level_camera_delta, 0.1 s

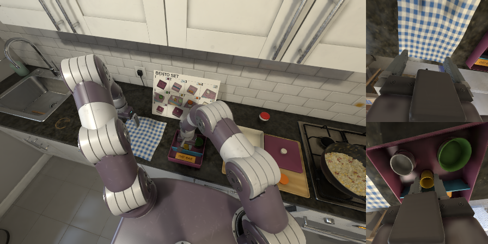R 22 790 393, 0 100 1, 97 1 -25, 35. L -298 660 469, 0 100 0, 97 0 -25, 94. Base. Camera 828, 0 81 58, 100 0 0

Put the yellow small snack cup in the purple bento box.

R500501499500500500497 L500500500500500500500
